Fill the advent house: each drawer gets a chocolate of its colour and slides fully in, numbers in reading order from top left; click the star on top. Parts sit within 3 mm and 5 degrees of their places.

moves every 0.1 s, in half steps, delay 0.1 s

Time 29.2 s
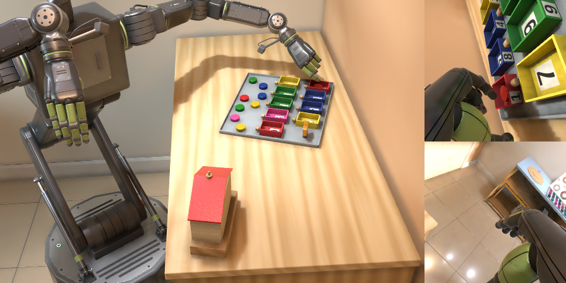C538 R423662477500600500529500404096t515488623i521606624m504606625r487607622l472604602e344637485 L581742653564576509486500599036t515489624i515418625m507457574r490459566l479461559e478686686

L497508498500498500500
L494516498
L497516498
L501512496
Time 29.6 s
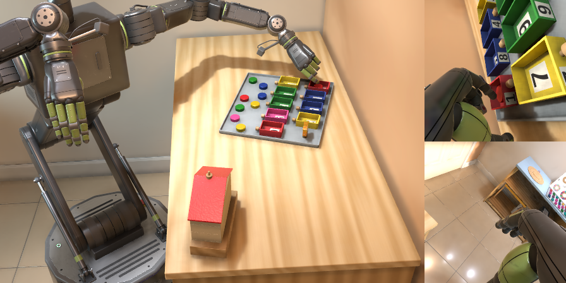C538 R423662477500600500529500404096t515488623i521606624m504606625r487607622l472604602e344637485 L581744653564576510485500599036t515489624i515418625m507457574r490459566l479461559e478687686

L506506495
L509500494
L505498496500500500500
L501498498t500500501
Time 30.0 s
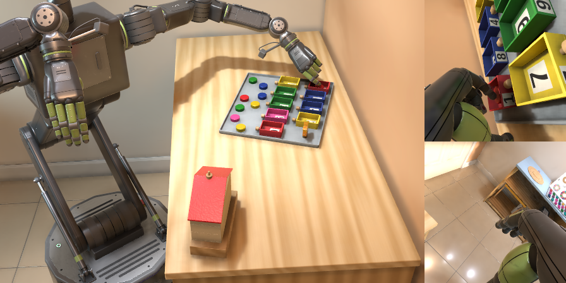C538 R423662477500600500529500404096t515488623i521606624m504606625r487607622l472604602e344637485 L582745652564576509486500599036t515489624i515418625m507457574r490459566l479461559e480688685

hold
hold
L497482498500502500500
L493468495500506500500i500500501
L487472491500524500500
